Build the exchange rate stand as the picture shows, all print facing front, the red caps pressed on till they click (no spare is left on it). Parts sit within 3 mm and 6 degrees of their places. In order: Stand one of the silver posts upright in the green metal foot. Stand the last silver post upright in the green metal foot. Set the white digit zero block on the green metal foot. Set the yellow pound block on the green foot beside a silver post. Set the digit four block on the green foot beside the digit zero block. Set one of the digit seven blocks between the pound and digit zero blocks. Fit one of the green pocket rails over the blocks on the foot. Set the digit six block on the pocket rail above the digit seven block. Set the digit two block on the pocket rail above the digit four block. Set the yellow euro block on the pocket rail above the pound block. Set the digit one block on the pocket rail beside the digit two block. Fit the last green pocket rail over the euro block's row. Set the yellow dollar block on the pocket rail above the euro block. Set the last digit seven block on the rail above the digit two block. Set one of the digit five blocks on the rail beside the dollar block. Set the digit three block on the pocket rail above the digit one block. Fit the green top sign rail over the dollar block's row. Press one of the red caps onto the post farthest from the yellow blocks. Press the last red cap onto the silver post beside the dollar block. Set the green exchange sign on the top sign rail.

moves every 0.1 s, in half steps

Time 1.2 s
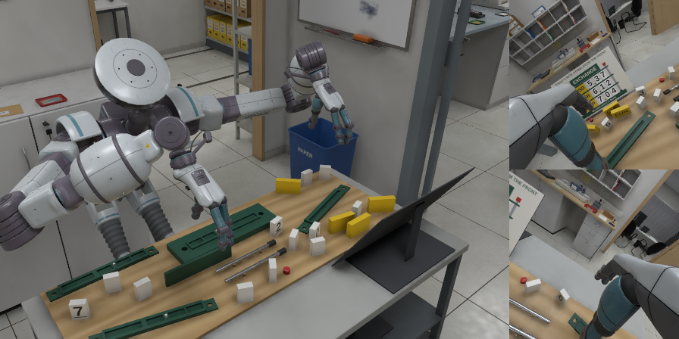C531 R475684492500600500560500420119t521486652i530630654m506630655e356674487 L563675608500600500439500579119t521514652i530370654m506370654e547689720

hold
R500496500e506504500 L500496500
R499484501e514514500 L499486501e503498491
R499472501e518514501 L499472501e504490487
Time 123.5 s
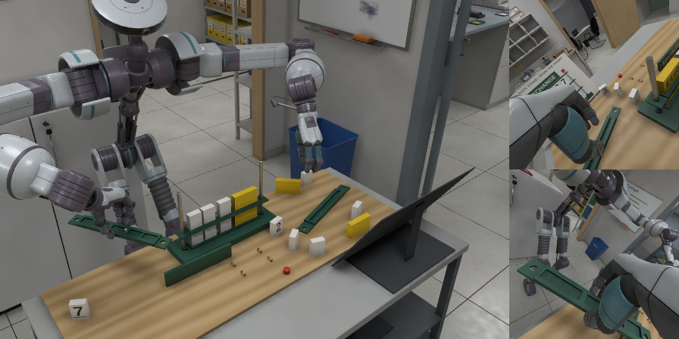C531 R407703522508599510544487589035t521529653i529585654m506585654e299631534 L547701600500600500471500596031t521468653i530417655m506416655e552649740

R548436523507574490500e431500539
R552430527506574489500
R557430530506572489500
R566424532504572488500e453512530
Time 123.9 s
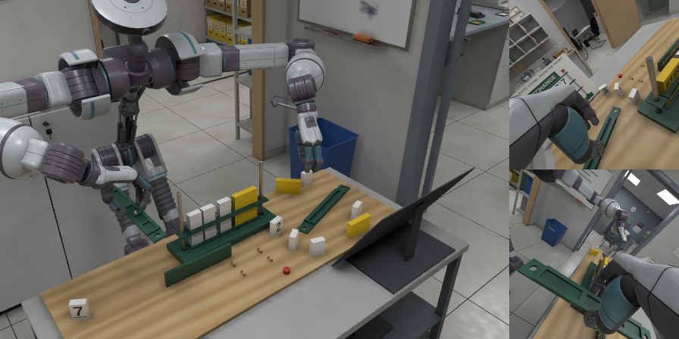C531 R417691526516598508578483561035t521529653i529585654m506585654e287630541 L547701600500600500471500596031t521468653i530417655m506416655e552649740

R574424535503570490500
R571432535503562490500
R566440535501554488500
R562450534501548488500
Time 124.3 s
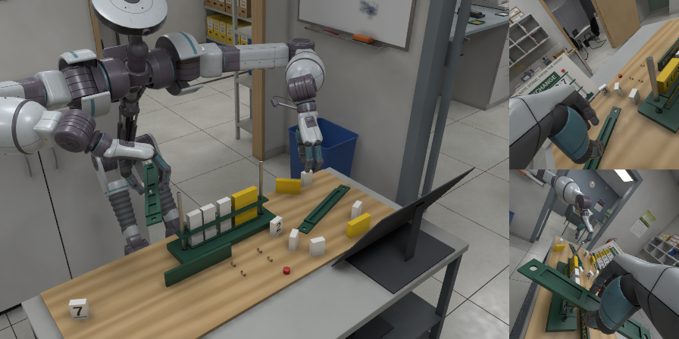C531 R433676533524597500596477517035t521529653i529585654m506585654e284628544 L547701600500600500471500596031t521468653i530417655m506416655e552649740

R559458534500542490500
R556466535499538492500
R556470535499538492500e534470485
R558472536499538492500e542484477
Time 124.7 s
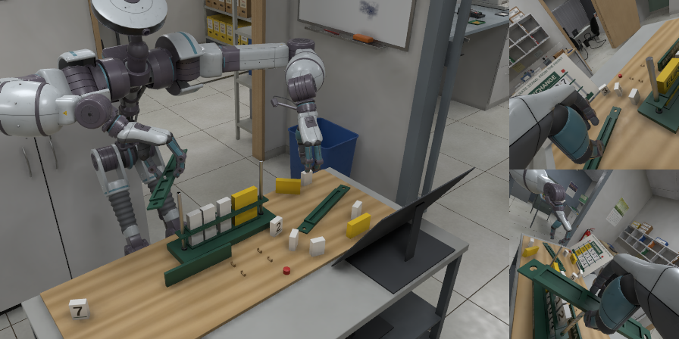C531 R444669539527596493596472491035t521529653i529585654m506585654e289620542 L547701600500600500471500596031t521468653i530417655m506416655e552649740

R561478535499538492500e558500466
R562484537497540490500e568506459
R563488539497540490500e586510455
R566494545497544490500e611512448
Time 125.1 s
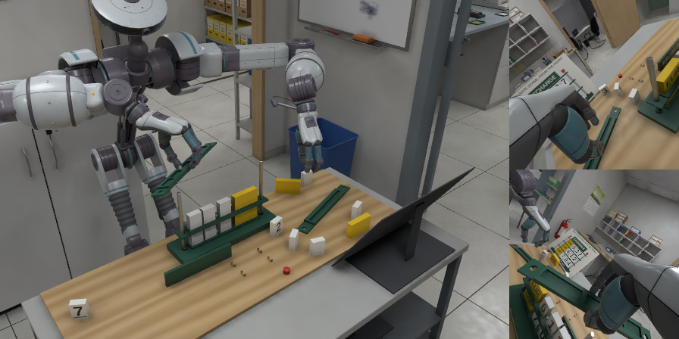C531 R456666546529595485588467465035t521529653i529585654m506585654e303620534 L547701600500600500471500596031t521468653i530417655m506416655e552649740

R573504549496548489500e642512444
R578510553495552486500
R575518553494552488500
R572522551493552490500
